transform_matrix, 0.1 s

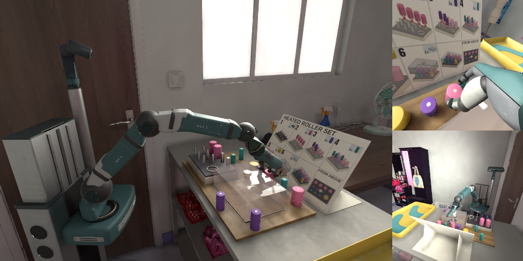R 755 116 81, 7 44 -89, 86 -48 -18, 21, tips 15 22 124, 15 72 125, 6 44 72. Base. Camera 501 -704 550, -6 95 -32, 100 5 -2
matrix: 0.507 0.859 0.066 0.755 0.756 -0.480 0.445 0.116 0.414 -0.175 -0.893 0.081; gripper: 0.021; thumb: 0.015 0.022 0.124; index: 0.015 0.072 0.125; middle: 0.006 0.044 0.072
base: 0.000 0.000 0.000

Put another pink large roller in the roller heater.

matrix: 0.506 0.860 0.066 0.751 0.756 -0.479 0.446 0.119 0.415 -0.176 -0.893 0.128; gripper: 0.006; thumb: 0.016 0.035 0.121; index: 0.016 0.058 0.122; middle: 0.006 0.043 0.069
